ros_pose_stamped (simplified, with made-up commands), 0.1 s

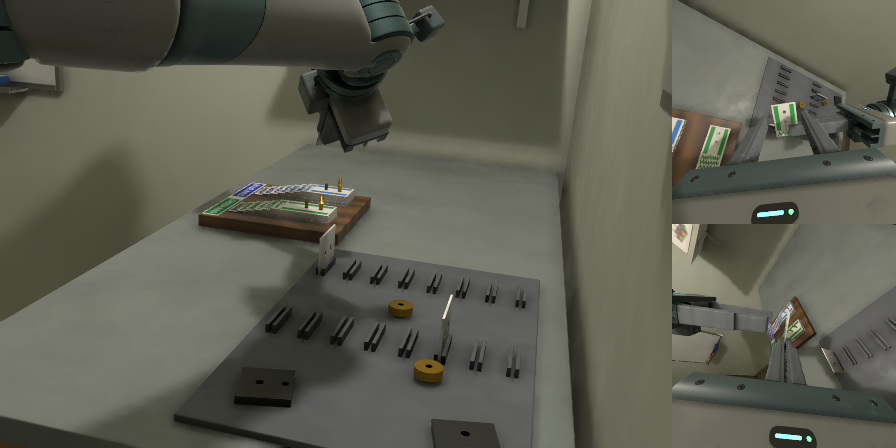R 586 -284 180, 20 84 -51, 24 -55 -80, 1. L 614 -247 216, 24 -55 -80, -20 -84 51, 63. Base. Camera 292 -1109 338, 33 89 -30, 94 -33 6
right_pose: {position: {x: 0.5857, y: -0.2840, z: 0.1795}, orientation: {x: -0.867, y: -0.057, z: -0.148, w: 0.472}}
right_gripper: {position: 0.0014}
left_pose: {position: {x: 0.6144, y: -0.2474, z: 0.2156}, orientation: {x: 0.947, y: -0.063, z: 0.146, w: 0.278}}
left_gripper: {position: 0.0626}
base: {forward: 0.0000, left: 0.0000, turn_left: 0.000}

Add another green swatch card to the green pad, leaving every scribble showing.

right_pose: {position: {x: 0.5855, y: -0.2840, z: 0.1794}, orientation: {x: -0.868, y: -0.057, z: -0.148, w: 0.471}}
right_gripper: {position: 0.0003}
left_pose: {position: {x: 0.6188, y: -0.2566, z: 0.2041}, orientation: {x: 0.947, y: -0.064, z: 0.146, w: 0.278}}
base: {forward: -0.0001, left: -0.0002, turn_left: 0.000}
